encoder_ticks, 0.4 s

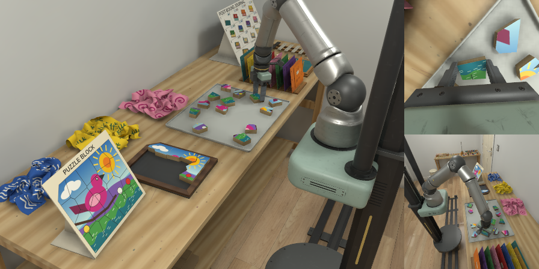R joints 25 49 -21 98 25 38 71, 452 -350 828, 0 0 -100, -75 66 0, 57. Torso joints 541. Base. Camera -132 1209 1651, 41 -74 -53, -87 -49 1
2336,2605,1814,3162,2337,2481,2859,57,541,0,0,2048

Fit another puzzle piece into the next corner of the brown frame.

2323,2571,1804,3175,2323,2497,2855,54,541,0,0,2048
